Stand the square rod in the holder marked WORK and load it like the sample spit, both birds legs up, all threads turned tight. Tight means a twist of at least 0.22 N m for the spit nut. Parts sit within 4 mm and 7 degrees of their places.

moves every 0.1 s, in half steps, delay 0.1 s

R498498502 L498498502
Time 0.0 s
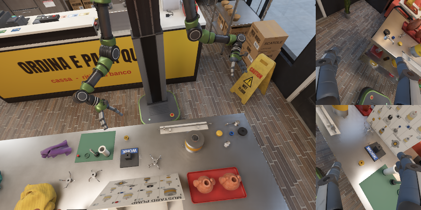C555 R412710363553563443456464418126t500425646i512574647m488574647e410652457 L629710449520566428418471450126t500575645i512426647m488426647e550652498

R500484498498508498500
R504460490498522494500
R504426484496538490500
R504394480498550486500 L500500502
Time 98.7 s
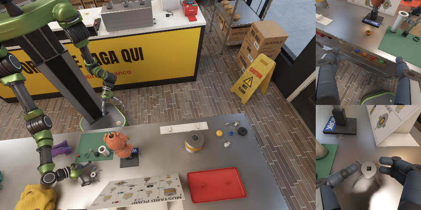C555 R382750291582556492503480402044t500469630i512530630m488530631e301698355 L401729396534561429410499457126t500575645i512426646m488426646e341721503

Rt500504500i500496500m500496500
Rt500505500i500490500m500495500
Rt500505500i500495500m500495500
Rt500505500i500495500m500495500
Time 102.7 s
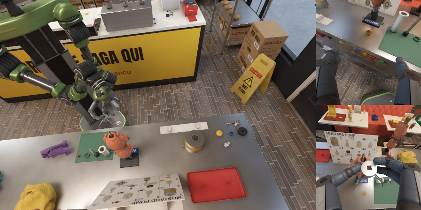C555 R431649330497557418402481491025t500478630i512519630m488522631e355672391 L401729396534561428410499457126t500575645i512426646m488426646e341721503

hold
hold
Rt500501499
hold
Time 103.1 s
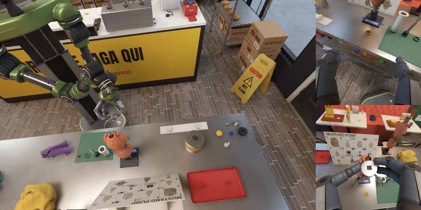C555 R433650330496557418402481492025t500478630i512519630m488522631e355672391 L401729396534561428410499457126t500575645i512426646m488426646e341721503

hold
Rt500502499
R494498498t500503499i500499500m500497499
hold
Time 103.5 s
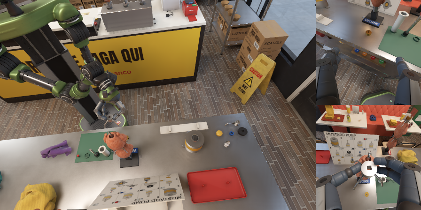C555 R433651330496557418402480491025t500478629i512519630m488522631e355672391 L401729396534561428410499457126t500575645i512426646m488426646e341721503

hold
hold
R494500482t500501500
R495502462500502500500i500501500
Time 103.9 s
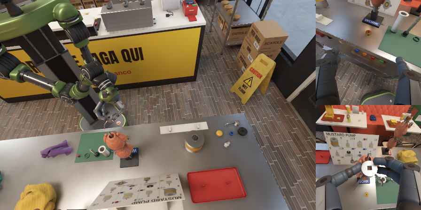C555 R432651329496557418402480491024t500479629i512518630m488522631e355672391 L401729396534561428410499457126t500575645i512426646m488426646e341721503

R495502446m500498499
R495502440t500501500
R495502444498502500500
R495502450
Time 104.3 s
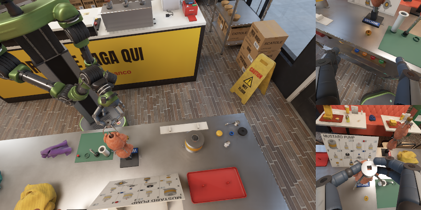C555 R432651320495557418402480492025t500478630i512519630m488522631e354670386 L401729396534561428410499457126t500575645i512426646m488426646e341721503

R495504466
R494508480t500501499
R496512492
R498512498
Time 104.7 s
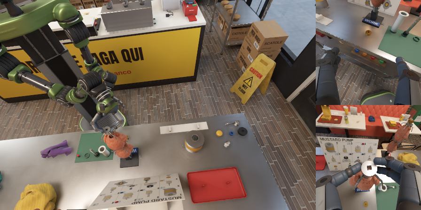C555 R432653314494556418402480493025t500478630i512519630m488522631e353670384 L401729396534561428410499457126t500575645i512426646m488426646e341721503

R498512500
R496510502t500502499i500499500m500497499
Rt500503499
hold
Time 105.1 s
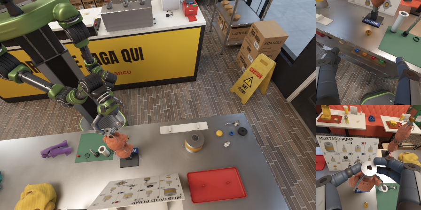C555 R432655314494556417402480493025t500479629i512518630m488522631e353672384 L401729396534561428410499457126t500575645i512426646m488426646e341721503

hold
Rt500501500
hold
Ri500501500
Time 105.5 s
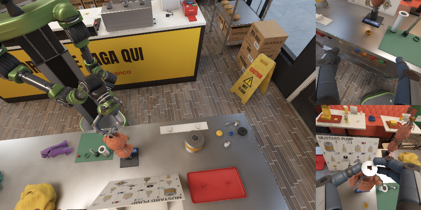C555 R432655314494556417402480493024t500479630i512518630m488522631e353672384 L401729396534561428410499457126t500575645i512426646m488426646e341721503

Rt500501500m500498499
hold
hold
R496508502t500501499
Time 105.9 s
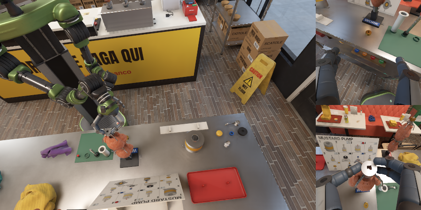C555 R432655314494556417402480493025t500478630i512519630m488522631e353672384 L401729396534561428410499457126t500575645i512426646m488426646e341721503

R496520502
R496530502
R496530500498502498500
R496530500t500502499i500499500m500497499
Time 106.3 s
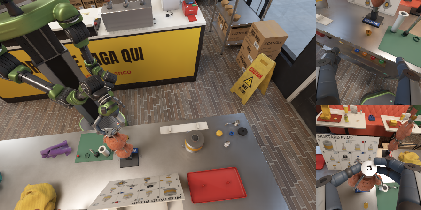C555 R431659315494556417402480493025t500478630i512519630m488522631e351674385 L401729396534561428410499457126t500575645i512426646m488426646e341721503

R496530500
R496522502t500503499
hold
Rt500502500
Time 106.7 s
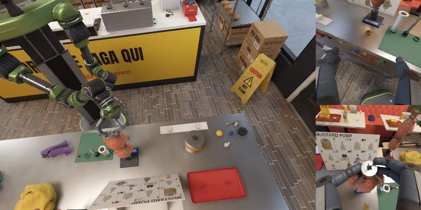C555 R431664315494555417402481494024t500479629i512518630m488522631e350677385 L401729396534561428410499457126t500575645i512426646m488426646e341721503

Rt500501500
Ri500501500m500498499
hold
Rt500501500i500501500m500499500
Rt500499500m500501500
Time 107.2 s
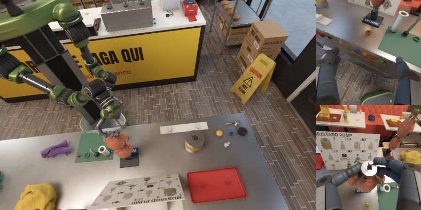C555 R431664315494556417402481494025t500479630i512519630m488522631e350677385 L401729396534561428410499457126t500575645i512426646m488426646e341721503

Rt500498500i500502500m500502500
Rt500496500i500503500m500504500
Rt500495500i500505500m500505500
Rt500491500i500510500m500508500
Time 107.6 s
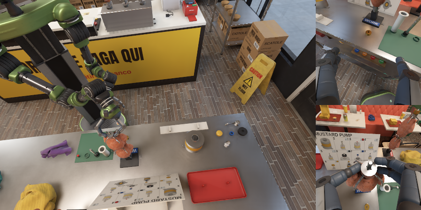C555 R431664315494556417402481494034t500474630i512523630m488526631e350677385 L401729396534561428410499457126t500575645i512426646m488426646e341721503

Ri500509500m500506499
hold
Ri500503500
hold
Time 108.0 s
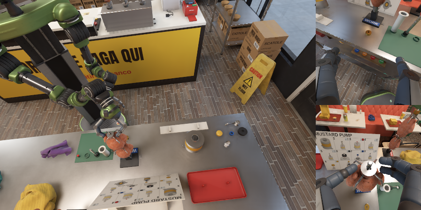C555 R431664315494556417402481494046t500468630i512530630m488531630e350677385 L401729396534561428410499457126t500575645i512426646m488426646e341721503

hold
R498466502 L510504476508490508500t500495500i500504500m500505500
R500436510 L527512450516480516500t500488500i500512500m500513500
R501428540 L541518423524470524500t500488500i500512500m500512500
R499448574500498500500 L550522407528464528500t500489500i500511500m500511500
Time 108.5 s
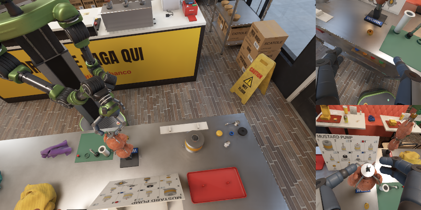C555 R432655318494556417402481494046t500468630i512531630m488531630e352673385 L406732387535571439416495446108t500563646i512438647m488439647e349723496

R476482596502488498500 L552520399531460531500t500489500i500511500m500511500
R448512595504474496500 L550518397531458533500t500489500i500511500m500512500
R413548571506460492500 L550518399531458533500t500489500i500511500m500512500
R389574540510450490500 L548518399531458533500t500489498i500511498m500512496
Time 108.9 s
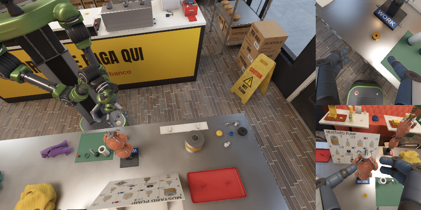C555 R426657333506557418403483481046t500468630i512531630m488531630e348684392 L414736372533586460431493428084t500552646i512449647m488451647e365723474

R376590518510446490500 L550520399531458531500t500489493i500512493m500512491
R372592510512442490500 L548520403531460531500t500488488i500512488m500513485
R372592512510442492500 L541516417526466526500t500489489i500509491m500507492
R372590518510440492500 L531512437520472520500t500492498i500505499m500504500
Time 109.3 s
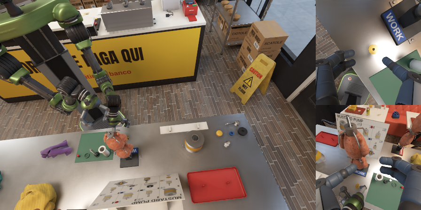C555 R403674336539561431417492445046t500468630i512531630m488531630e324705389 L423741354521597487453498412052t500535634i512466636m488467634e378715450

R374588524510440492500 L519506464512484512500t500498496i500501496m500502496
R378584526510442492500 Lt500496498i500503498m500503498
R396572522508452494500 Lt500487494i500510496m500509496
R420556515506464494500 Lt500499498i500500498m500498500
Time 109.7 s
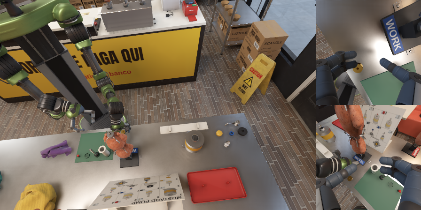C555 R384688340561561450438498421046t500468630i512531630m488531630e299718392 L424741351518598491457500410037t500527631i512471634m488472632e381711444

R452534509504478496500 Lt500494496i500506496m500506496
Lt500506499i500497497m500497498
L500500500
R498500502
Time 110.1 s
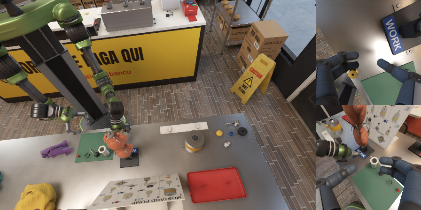C555 R380691341565561456444500417046t500468630i512531630m488531630e292720394 L425741350518598491457500410043t500531629i512470630m488471630e381711444

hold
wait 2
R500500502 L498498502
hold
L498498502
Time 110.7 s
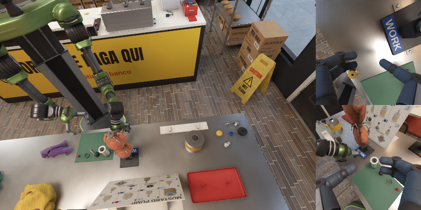C555 R380692341565561456444500417046t500468630i512531630m488531630e292720394 L424741350518598491457500410045t500532630i512469630m488470630e381711444

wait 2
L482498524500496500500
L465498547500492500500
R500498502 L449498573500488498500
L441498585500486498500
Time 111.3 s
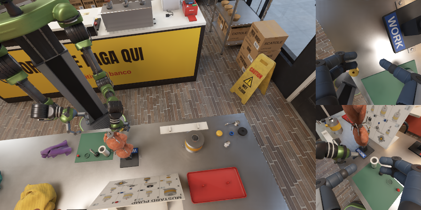C555 R380692341565561456444500417046t500468630i512531630m488531630e292720394 L420741357519598492461500408045t500532630i512469630m488470630e377714450

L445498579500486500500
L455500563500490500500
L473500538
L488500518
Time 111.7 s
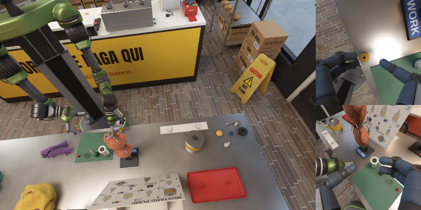C555 R380691341565561456444500417046t500468630i512531630m488531630e293720394 L412741368520598493467500406045t500532630i512469630m488470630e370719460

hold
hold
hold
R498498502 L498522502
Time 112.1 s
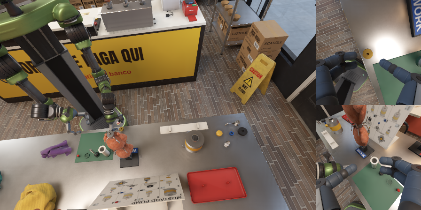C555 R380692341565561456444500417046t500468630i512531630m488531630e293720394 L412741369520598493467500406045t500532630i512469630m488470630e370719461

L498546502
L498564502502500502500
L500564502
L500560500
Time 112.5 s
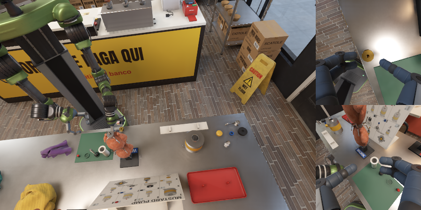C555 R380692341565561456444500417046t500468630i512531630m488531630e293720394 L412750369519598494467501406045t500532630i512469630m488470630e369720463

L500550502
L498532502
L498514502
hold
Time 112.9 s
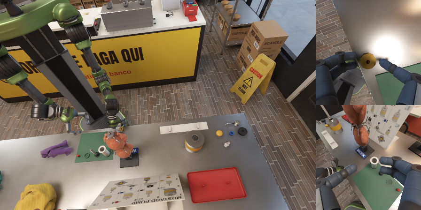C555 R380691341565561456444500417046t500468630i512531630m488531630e293720394 L412757369519598494467500406045t500532629i512469630m488470630e368721464

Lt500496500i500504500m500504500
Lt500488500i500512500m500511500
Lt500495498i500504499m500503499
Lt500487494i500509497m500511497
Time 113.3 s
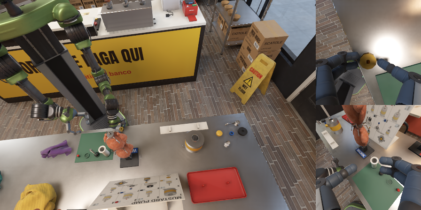C555 R380692341565561456444500417046t500468630i512531630m488531630e293720394 L412757369519598494467500406031t500524629i512476630m488476630e368721464

Lt500481488i500515493m500516494
Lt500481489i500515494m500516494
L500494502t500486493i500516494m500511496
L500474502t500491497i500513496m500508498
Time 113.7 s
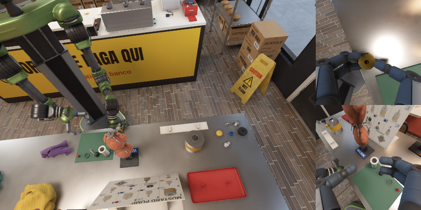C555 R380692341565561456444500417046t500468630i512531630m488531630e293720394 L412757369519598494467501406022t500518625i512477630m488481628e368721464

L500452502i500513495
L500438500
L498440500t500489495
L498458502
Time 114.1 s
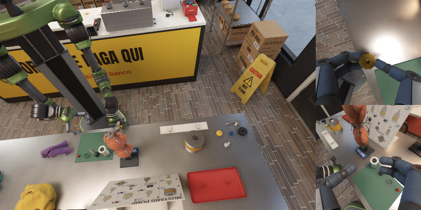C555 R380692341565561456444500417046t500468630i512531630m488531630e293720394 L412748369519598494467500406022t500519627i512478630m488482629e369720462

Lt500486493i500515494m500510496
L500492502i500515493
hold
Lt500488495i500514494m500509496
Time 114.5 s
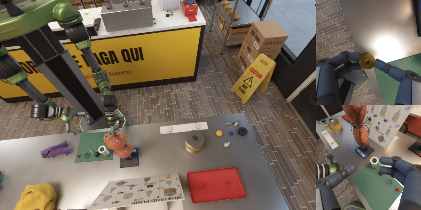C555 R380692341565561456444500417046t500468630i512531630m488531630e293720394 L412746369519598494467500406022t500519627i512478630m488482629e370720462

L498494500t500489495
L500468490500498500500i500513494m500508496
L502434476500494502500t500489495
L505400460502490502500i500512495m500507497
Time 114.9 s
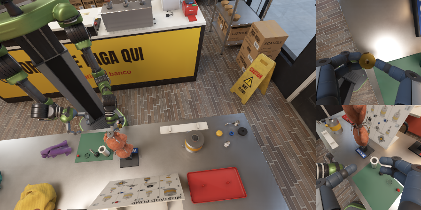C555 R380692341565561456444500417046t500468630i512531630m488531630e293720394 L412742367519598494468500405022t500519627i512478630m488482629e371719459

L507378450502486502500t500490496
L505366444502484502500
L503362442500482502500i500511495m500506497
L499362442500484502500t500490495
